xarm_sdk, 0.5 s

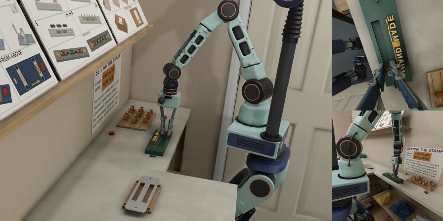R 394 98 872, -1 0 -100, 98 22 -1, 15. Base. Camera -293 1864 1665, 34 -87 -35, -91 -40 10
arm.set_servo_cartesian([393.7, 98.4, 872.1, -179.5, -0.1, 102.8])
arm.set_gripper_position(92)
base.move(0.0, 0.0, 0.0)

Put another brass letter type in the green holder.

arm.set_servo_cartesian([394.2, 96.0, 868.7, -179.6, -0.2, 102.8])
arm.set_gripper_position(155)
base.move(-0.1, -0.1, 0.0)
